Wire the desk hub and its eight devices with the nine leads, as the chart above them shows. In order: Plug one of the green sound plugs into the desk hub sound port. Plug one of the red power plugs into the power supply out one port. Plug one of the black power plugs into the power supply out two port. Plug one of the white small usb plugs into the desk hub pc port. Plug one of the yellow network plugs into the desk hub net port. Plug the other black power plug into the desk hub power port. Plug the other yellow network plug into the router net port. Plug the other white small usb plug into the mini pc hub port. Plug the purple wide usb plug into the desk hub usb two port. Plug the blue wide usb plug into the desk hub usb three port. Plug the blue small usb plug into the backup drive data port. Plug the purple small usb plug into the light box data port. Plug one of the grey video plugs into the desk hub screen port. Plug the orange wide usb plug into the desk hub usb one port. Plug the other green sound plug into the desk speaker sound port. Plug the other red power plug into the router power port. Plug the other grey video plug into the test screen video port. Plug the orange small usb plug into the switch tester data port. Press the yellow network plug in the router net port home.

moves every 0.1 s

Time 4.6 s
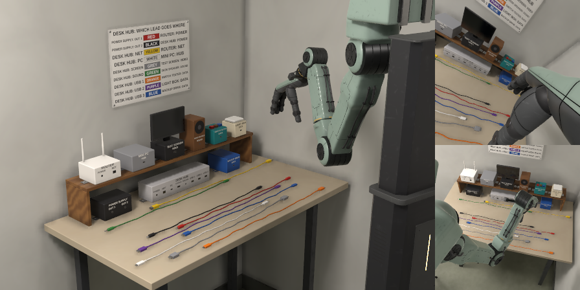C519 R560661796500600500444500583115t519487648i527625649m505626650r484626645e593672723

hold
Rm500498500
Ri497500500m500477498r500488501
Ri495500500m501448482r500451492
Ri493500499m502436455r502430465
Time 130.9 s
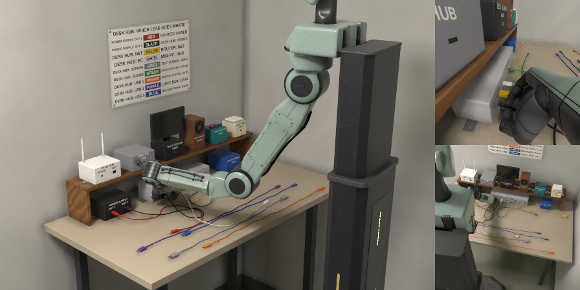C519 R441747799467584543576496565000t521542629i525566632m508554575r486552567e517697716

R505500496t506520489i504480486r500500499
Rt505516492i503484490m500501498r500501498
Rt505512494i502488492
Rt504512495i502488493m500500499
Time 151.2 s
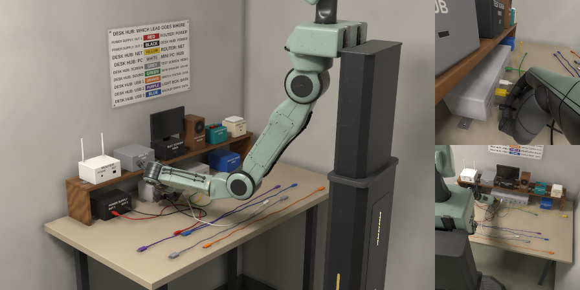C519 R442747797469585542576496565000t522542629i524566632m508554574r486553566e518697716

R496499503501499500500
R496499504
R497499503
R498499502
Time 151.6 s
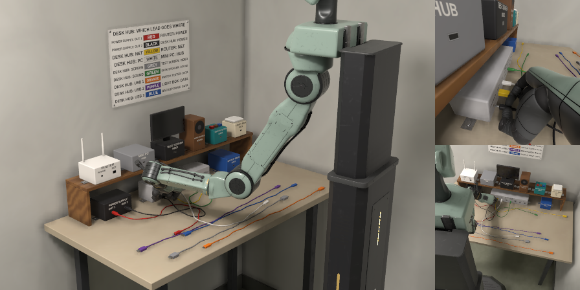C519 R441747798468585542575495566000t522542629i524566632m508555575r486552567e516696716

R498500502
R498500502500501501500
R497500502
R497500502500501500500t503514493i503486492
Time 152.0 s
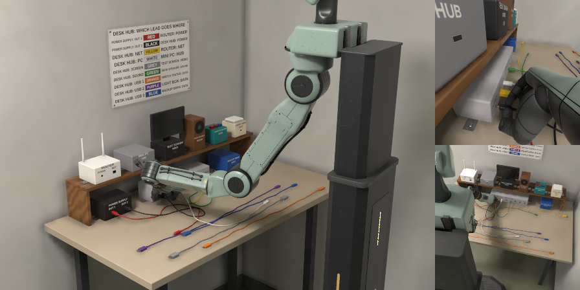C519 R440747799468585542576496565000t522542629i524567632m508555575r486552567e515695717

R496500503t503516492i503484490
R496500503t504518490i504482488
Rt504520489i504480487
Rt505522487i504478484
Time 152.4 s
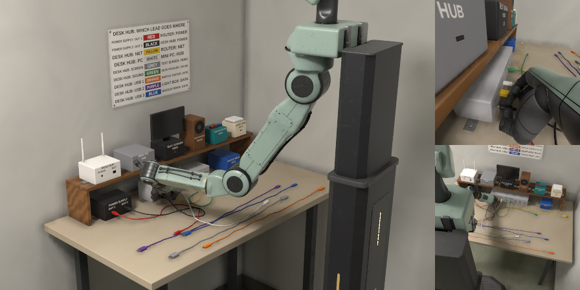C519 R440747799469585543576495564000t521542628i525567632m508555575r486552567e514695717

Rt506523487i505477484
hold
R496500504499501500500
R495500504
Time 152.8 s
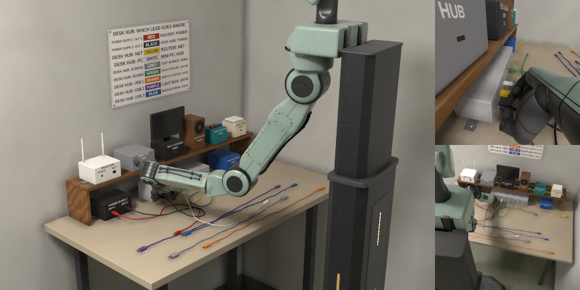C519 R440747799469585543577496564000t521542628i524567632m508555575r486552567e514694718

hold
R495500504
hold
hold
R498500501
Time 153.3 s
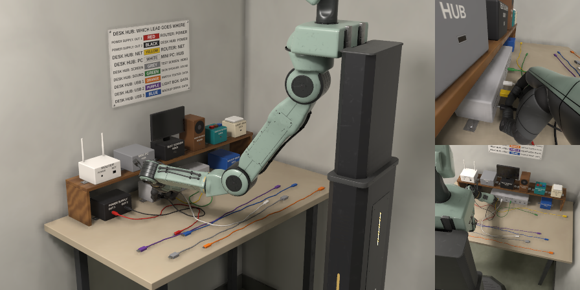C519 R440747799470585543577496564000t521542628i524567632m508555575r486552567e514694718

R502500498500499501500
R506501496500498500500
R508501494500498500500t506522487i505479485
R505500495500499500500t505518490i504482488m500500499r500501499
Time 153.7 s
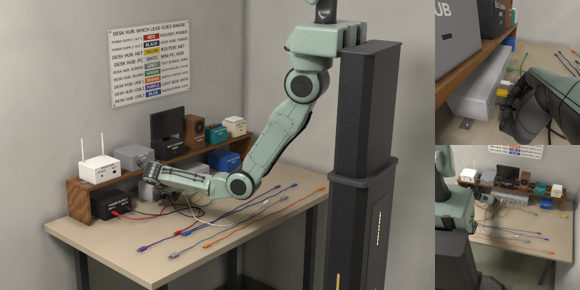C519 R442747797468585542575496565000t521542628i524567632m508555575r486552567e518697716

Rt505514493i503486491m500500498
Rt504511495i502488493m500500499
Rt504511495m500500501
Rr500499501
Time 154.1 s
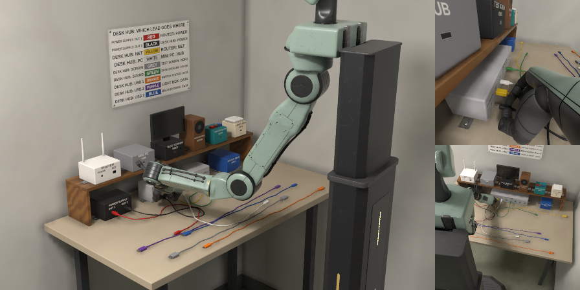C519 R442747797468585542575496566000t523542629i524567632m508554574r486553566e518697716

R501499500
hold
R499502503
R498503505499500499500
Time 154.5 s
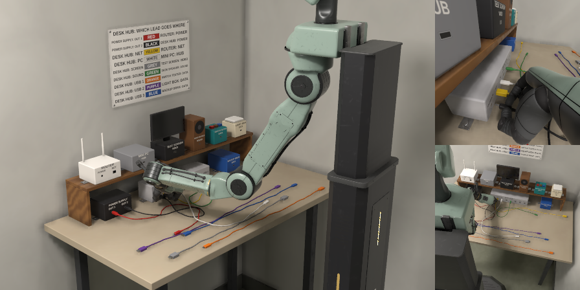C519 R442748798468585542575496565000t524542629i524566632m508555575r486552567e518697716

R497501504
R497500503
R498500502
R498500502
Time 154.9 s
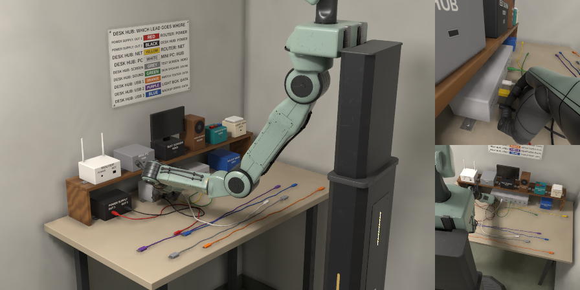C519 R441748799469586541576496565000t524542629i524566632m508555575r486552567e516696717

R497500503500501500500t502514493i503487492
R496500504t502516491i503485490
R495500504500501500500t502519490i504483489
R492499507t501520489i502480487
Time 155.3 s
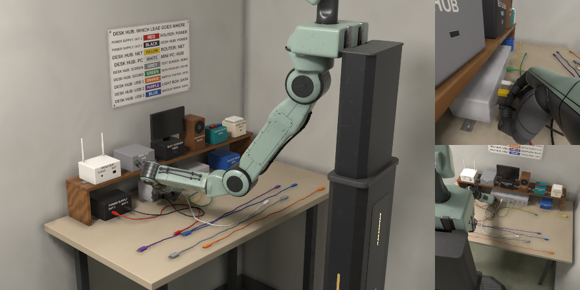C519 R440747799470585543577495563000t523542629i525566631m508555575r486552567e514695718

Rt502522487i504478485
Rt502524486i505478484
hold
Rt503523486
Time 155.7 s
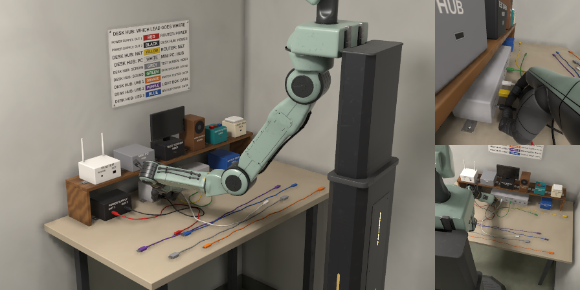C519 R440747799471586543578495563000t522542629i524567632m508555575r486552567e513694718

hold
R499501502
R502501500499497501500
R505502498499497500500
R506501496
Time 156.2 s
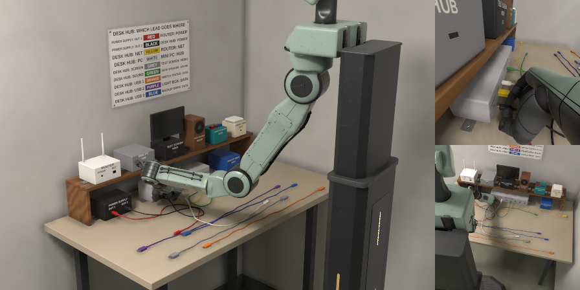C519 R441748799470586542576496564000t522542629i525567632m508555575r486552567e516696717

R504500496500499500500t503522488i504478485
Rt503518491i504482488m500500499r500501499
Rt502513493i503486491m500500498r500501498
Rt502511495i502488493m500500499r500501499
